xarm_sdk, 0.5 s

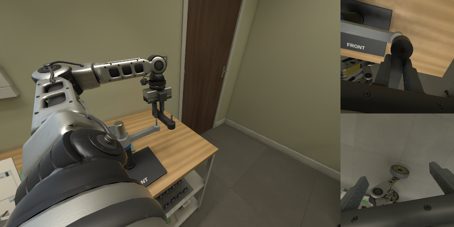R 101 -500 791, 0 0 -100, -87 -50 0, 110. L 305 469 1034, -1 0 -100, 100 2 -1, 21. Base. Head 55 30. Camera 93 74 1293, 50 71 -50, 82 -57 0
right.set_servo_cartesian([100.6, -499.5, 791.1, 179.9, -0.1, -59.9])
right.set_gripper_position(850)
left.set_servo_cartesian([304.5, 468.7, 1033.7, -179.4, 0.0, 91.1])
left.set_gripper_position(164)
base.move(0.0, 0.0, 0.0)
head.move(55.0, 29.9)

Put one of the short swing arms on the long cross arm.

right.set_servo_cartesian([100.2, -499.6, 791.1, 179.9, -0.1, -59.9])
left.set_servo_cartesian([304.0, 468.6, 1034.4, -179.4, 0.1, 91.2])
left.set_gripper_position(3)
base.move(38.3, 0.0, 0.2)
